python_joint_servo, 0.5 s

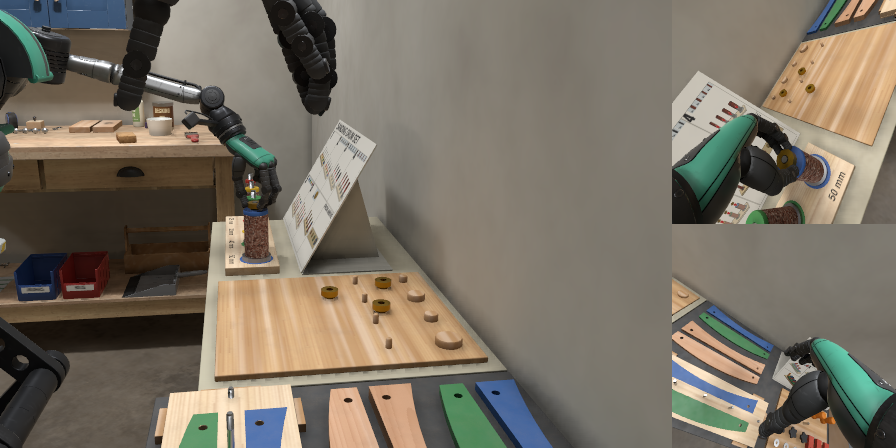R joints 108 88 -66 113 -91 91 -155, 417 -384 414, 0 0 -100, 100 0 0, 96, tips 15 -12 123, 21 106 124, 4 106 125, -13 107 122, -28 104 102. L joints 55 98 -66 99 118 -44 -43, 428 468 131, -1 0 -100, -86 51 0, 22, tips 18 -28 124, 23 -65 124, 5 -66 124, -10 -43 56, -22 -42 51. Torso joints 288. Base. Camera 439 -808 445, 12 95 -27, 99 -12 1
right.servo_j([1.883, 1.529, -1.148, 1.972, -1.583, 1.586, -2.704])
right.gripper.move(0.096)
right.move_thumb(0.015, -0.012, 0.123)
right.move_index(0.021, 0.106, 0.124)
right.move_middle(0.004, 0.106, 0.125)
right.move_ring(-0.013, 0.107, 0.122)
right.move_little(-0.028, 0.104, 0.102)
left.servo_j([0.959, 1.707, -1.157, 1.722, 2.062, -0.761, -0.747])
left.gripper.move(0.022)
left.move_thumb(0.018, -0.028, 0.124)
left.move_index(0.023, -0.065, 0.124)
left.move_middle(0.005, -0.066, 0.124)
left.move_ring(-0.010, -0.043, 0.056)
left.move_little(-0.022, -0.042, 0.051)
torso.move(0.288)
base.move(0.000, 0.000, 0.000)

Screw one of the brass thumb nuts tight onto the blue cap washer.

right.servo_j([1.883, 1.527, -1.149, 1.971, -1.584, 1.586, -2.703])
left.servo_j([0.951, 1.709, -1.148, 1.738, 2.012, -0.738, -0.669])
left.gripper.move(0.025)
left.move_thumb(0.018, -0.027, 0.124)
left.move_index(0.023, -0.067, 0.124)
left.move_middle(0.006, -0.068, 0.124)
left.move_ring(-0.010, -0.042, 0.056)
left.move_little(-0.021, -0.042, 0.051)
